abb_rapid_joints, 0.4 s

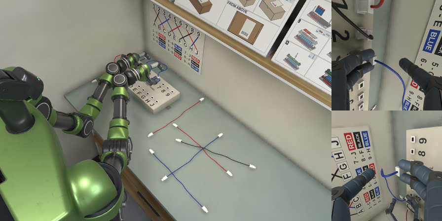R joints -52 49 53 93 53 79, 707 287 202, 81 -1 -58, -58 2 -81, 38, tips 0 -28 145, 12 27 146, -12 27 146. L joints 28 26 77 74 -27 111, 781 489 104, 81 2 -58, 58 5 81, 40, tips 0 29 145, 12 -28 147, -12 -28 147. Torso joints 519. Base. Camera 4 -576 1218, 43 49 -76, 75 -66 0
T_ROB_R: MoveAbsJ [-51.8,48.6,53.5,93.3,53.0,79.0], vmax, fine, tool0;
T_ROB_R: g_MoveTo 37.5;
T_ROB_R: Set_thumb [0.0,-28.0,145.4];
T_ROB_R: Set_index [11.5,26.6,146.4];
T_ROB_R: Set_middle [-11.5,26.7,146.1];
T_ROB_L: MoveAbsJ [28.4,26.0,76.6,74.5,-26.6,110.6], vmax, fine, tool0;
T_ROB_L: g_MoveTo 39.9;
T_ROB_L: Set_thumb [0.0,29.0,145.4];
T_ROB_L: Set_index [11.5,-27.9,146.7];
T_ROB_L: Set_middle [-11.5,-27.9,146.7];
Set_torso [519.4];
Set_base [0.0,0.0,0.0];

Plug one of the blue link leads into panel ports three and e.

T_ROB_R: g_MoveTo 37.7;
T_ROB_R: Set_thumb [0.0,-27.8,146.0];
T_ROB_R: Set_index [11.5,27.6,146.4];
T_ROB_R: Set_middle [-11.5,26.7,147.0];
T_ROB_L: MoveAbsJ [28.3,25.7,76.6,74.9,-26.4,110.1], vmax, fine, tool0;
T_ROB_L: Set_thumb [0.0,29.4,145.7];
T_ROB_L: Set_index [11.5,-29.0,147.5];
T_ROB_L: Set_middle [-11.5,-26.3,146.4];
Set_base [-0.1,0.0,0.0];
